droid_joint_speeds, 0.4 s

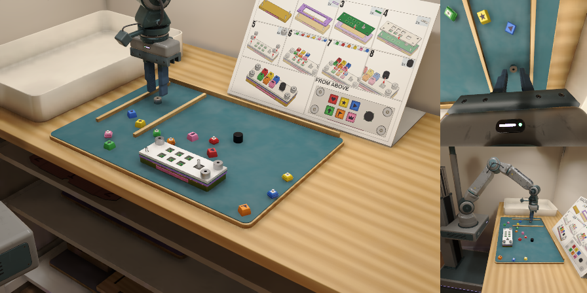R joints -34 34 -43 96 25 61 -27, 581 30 828, -1 -1 -100, -17 98 0, 26. Torso joints 345. Camera -167 -991 1428, 58 63 -52, 73 -68 0

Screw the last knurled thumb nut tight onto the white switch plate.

[0.02, 0.03, 0.03, 0.04, 0.03, -0.07, -0.02, 0.77, 0.000]
